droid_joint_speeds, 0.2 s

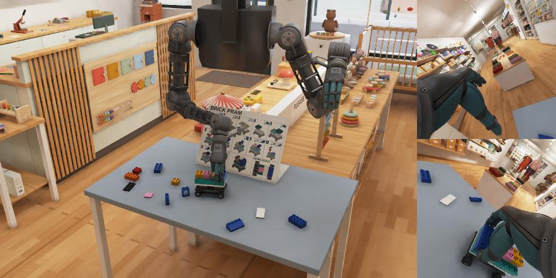R joints 2 9 -52 100 -20 -69 53, 385 38 93, -1 4 -100, 100 9 -1, 58, tips 15 11 124, 23 84 126, 7 84 125, -10 43 56. L joints 2 26 36 134 44 -90 -4, 449 437 467, 34 -1 -94, -94 0 -34, 96, tips 15 12 123, 21 -106 124, 4 -106 125, -13 -107 122. Torso joints 522. Base. Camera 1817 449 959, -86 -28 -42, -30 95 -2

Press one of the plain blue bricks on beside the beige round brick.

[0.00, 0.00, 0.00, 0.03, 0.01, -0.02, -0.01, 0.35, -0.004, -0.073, 0.006, 0.000, 0.042, 0.000, -0.001, 0.046, 0.006, 0.000, 0.000, 0.000, 0.00, 0.00, 0.00, 0.00, 0.00, 0.00, 0.00, 0.00, 0.000, 0.000, 0.000, 0.000, 0.000, 0.000, 0.000, 0.000, 0.000, 0.000, 0.000, 0.000, 0.000, 0.000, 0.000, 0.00]
